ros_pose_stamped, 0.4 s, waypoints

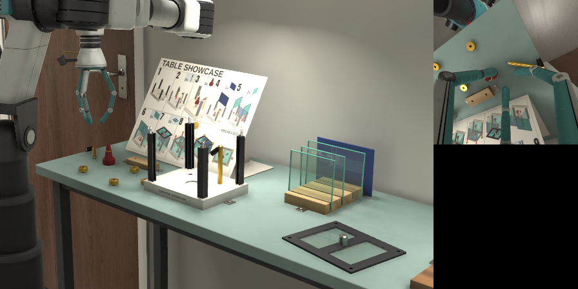R 452 8 118, -11 -6 -99, 99 9 -12, 35, tips 0 -24 199, 21 12 199, -21 12 200. Base. Camera -1341 -937 637, 91 29 -28, 31 -95 1
pose: {position: {x: 0.4516, y: 0.0083, z: 0.1179}, orientation: {x: -0.674, y: -0.736, z: 0.059, w: 0.021}}
gripper: {position: 0.0354}
thumb: {thumb_x: 0.0000, thumb_y: -0.0243, thumb_z: 0.1994}
index: {index_x: 0.0206, index_y: 0.0122, index_z: 0.1994}
middle: {middle_x: -0.0210, middle_y: 0.0119, middle_z: 0.1997}
base: {forward: 0.0000, left: 0.0000, turn_left: 0.000}

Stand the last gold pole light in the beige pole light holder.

pose: {position: {x: 0.4862, y: 0.0277, z: 0.0428}, orientation: {x: -0.493, y: -0.835, z: 0.207, w: 0.126}}
gripper: {position: 0.0351}
thumb: {thumb_x: 0.0000, thumb_y: -0.0238, thumb_z: 0.1995}
index: {index_x: 0.0204, index_y: 0.0120, index_z: 0.1989}
middle: {middle_x: -0.0194, middle_y: 0.0109, middle_z: 0.1997}
base: {forward: 0.0001, left: 0.0001, turn_left: 0.000}
